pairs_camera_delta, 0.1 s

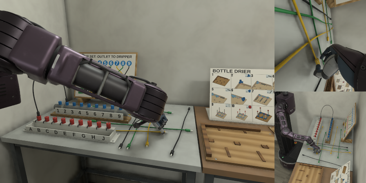R 125 188 840, 56 80 21, 3 -27 96, 11, tips 14 22 91, 14 56 92, 5 36 62, -8 34 55, -18 33 50. Base. Camera 420, -1 -96 -27

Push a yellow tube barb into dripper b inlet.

position x=-1 y=+9 z=+3 grip=+1 thumb thumb_x=+0 thumb_y=+0 thumb_z=+0 index index_x=+0 index_y=+0 index_z=+0 middle middle_x=+0 middle_y=+0 middle_z=+0 little little_x=+0 little_y=+0 little_z=+0 | base forward=+0 left=+0 turn_left=+0.0
